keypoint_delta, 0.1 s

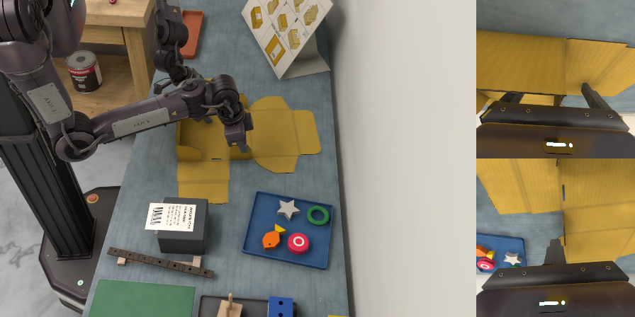R 31 941 829, 25 97 0, -3 0 100, 0. L -78 1002 1054, 51 86 2, -4 0 100, 108. Base. Camera 1020, 1 77 64, 100 -2 0

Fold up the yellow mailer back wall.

R534520511501500500501500500 L500514502499500504497500495 B500500500
